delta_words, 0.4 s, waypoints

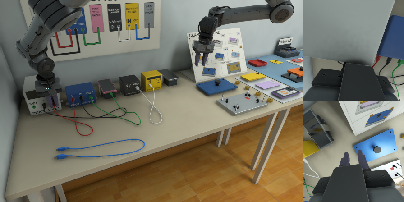R 269 395 1051, -3 99 17, 99 1 16, 29. L -436 488 774, -9 98 19, 91 0 41, 12. Base. Camera 543, 1 52 85, 100 -1 0

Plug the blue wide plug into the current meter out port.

R near 1 L up 1 near 2 tipaway 0 open 17 B500500500
